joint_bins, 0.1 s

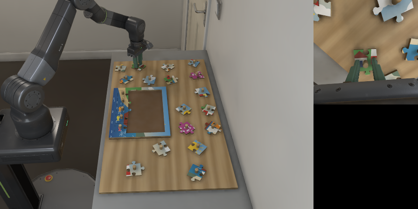R joints -52 59 64 0 57 89, 494 449 33, 0 0 -100, -61 -80 0, 27. Torso joints 506. Base. Camera 521 -913 975, 4 74 -67, 100 -6 -1

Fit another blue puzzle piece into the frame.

128 128 128 128 128 128 1 128 128 128 128
